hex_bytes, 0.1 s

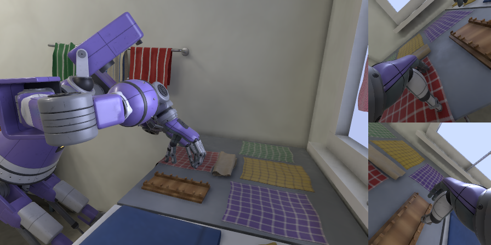R 21 273 698, 0 100 0, 98 0 -19, 55, tips 15 12 125, 21 82 125, 4 81 126, -12 82 121. L 5 363 915, 1 100 0, -96 1 27, 96, tips 15 10 123, 21 -104 125, 4 -104 126, -12 -104 122. Base. Camera 1157, 1 21 98, 100 -6 0

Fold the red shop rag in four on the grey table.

8008008008008008006E2800800800800800800800800800800800800800800800800800800000800800800800800800800800800800800800800800800
